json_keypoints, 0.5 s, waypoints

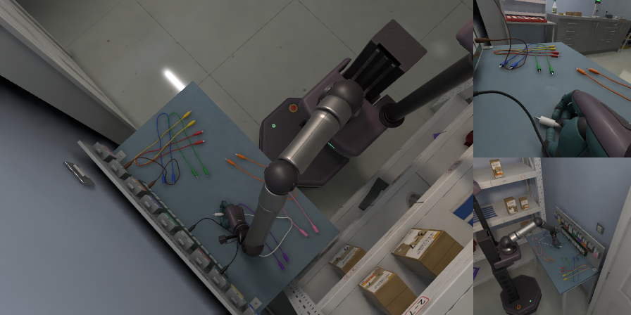R 622 -5 -2, 39 -34 -86, -65 -76 0, 8, tips 17 30 106, 18 64 108, 7 44 74, -10 40 66, -21 39 60. Base. Camera 570 37 1497, -10 -11 -99, -74 68 0
{"arm": {"points": [575.3, 35.7, 101.0, 631.3, 5.6, -1.7, 612.9, -15.7, -1.7], "thumb": [17.3, 30.5, 106.3], "index": [17.6, 63.7, 107.9], "middle": [6.6, 43.5, 74.0], "ring": [-9.5, 39.9, 66.0], "little": [-21.0, 39.3, 59.6]}, "base": [0.0, 0.0, 0.000]}

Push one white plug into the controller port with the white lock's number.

{"arm": {"points": [575.8, 36.2, 99.2, 628.8, 2.4, -3.5, 615.5, -12.6, -3.5], "thumb": [17.3, 35.5, 106.3], "index": [18.5, 56.5, 108.0], "middle": [6.6, 43.5, 73.4], "ring": [-9.6, 39.8, 66.0], "little": [-20.8, 39.3, 59.6]}, "base": [0.1, 0.0, 0.000]}
